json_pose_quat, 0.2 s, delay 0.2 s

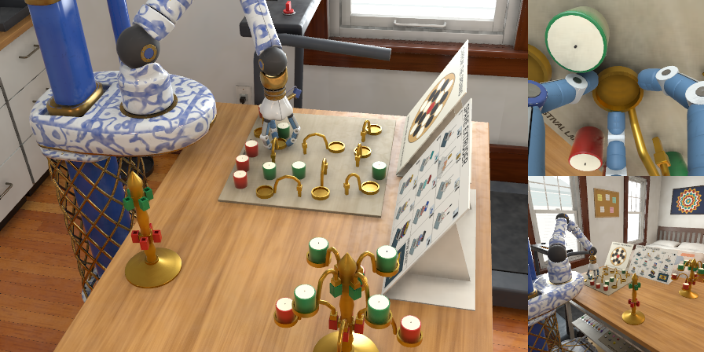R 401 84 26, 0 1 -100, 54 -84 -1, 40, tips 0 -26 146, 25 16 146, -25 15 145. Base. Camera 832 -1457 1050, -24 78 -58, 97 25 -6
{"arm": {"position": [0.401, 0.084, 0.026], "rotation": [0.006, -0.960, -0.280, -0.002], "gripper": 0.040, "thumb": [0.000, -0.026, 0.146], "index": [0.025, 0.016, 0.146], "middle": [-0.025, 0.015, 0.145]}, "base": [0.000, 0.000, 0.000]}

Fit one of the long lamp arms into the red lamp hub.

{"arm": {"position": [0.400, 0.072, 0.080], "rotation": [-0.001, -0.964, -0.267, 0.001], "gripper": 0.026, "thumb": [0.000, -0.009, 0.139], "index": [0.003, 0.002, 0.135], "middle": [-0.003, 0.003, 0.135]}}
